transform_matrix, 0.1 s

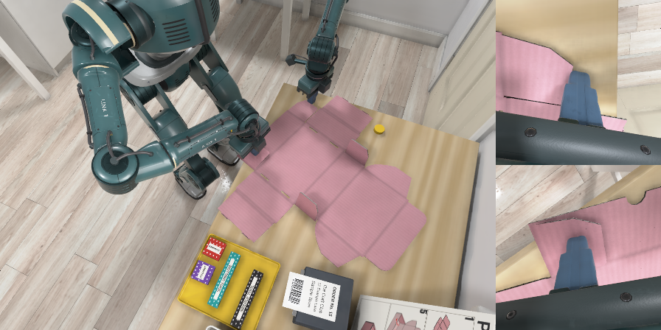R 381 -70 21, 1 16 -99, 3 99 16, 0. L 389 193 13, -1 3 -100, 4 100 3, 0. Base. Camera 722 -426 865, -34 32 -88, 74 67 -4
right matrix: -1.000 0.029 0.012 0.381 0.030 0.986 0.163 -0.070 -0.007 0.164 -0.987 0.021; gripper: 0.000
left matrix: -0.999 0.038 -0.012 0.389 0.038 0.999 0.028 0.193 0.013 0.028 -1.000 0.013; gripper: 0.000
base: 0.000 0.000 0.000

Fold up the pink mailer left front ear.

right matrix: -0.999 0.030 0.013 0.382 0.032 0.987 0.160 -0.071 -0.008 0.160 -0.987 0.012
left matrix: -0.999 0.039 -0.011 0.390 0.039 0.999 0.021 0.187 0.012 0.020 -1.000 0.030
